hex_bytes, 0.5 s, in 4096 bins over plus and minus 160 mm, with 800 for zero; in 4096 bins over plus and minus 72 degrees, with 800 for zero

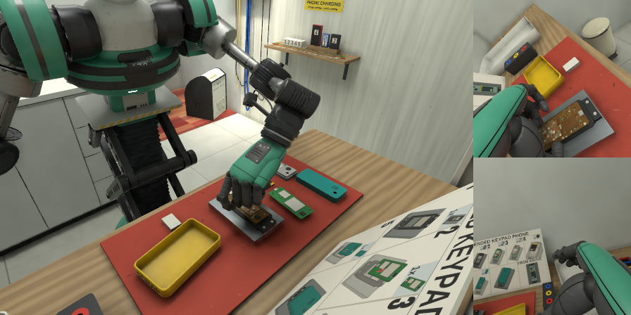R -357 151 311, 83 55 0, 22 -33 -92, 96, tips 15 -12 123, 21 106 124, 4 106 125, -13 107 122, -28 104 102. L 17 379 415, -1 100 0, 75 1 66, 32, tips 16 -15 108, 16 -79 108, 6 -44 74, -10 -40 66, -21 -40 59. Base. Camera 425, 0 55 84, 100 0 0

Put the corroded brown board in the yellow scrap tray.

80080080080080080000080080080080080080080080080080080080080080080080C7F089580C7FA80EAAE800800800800800800800800800800800800800800800800800800
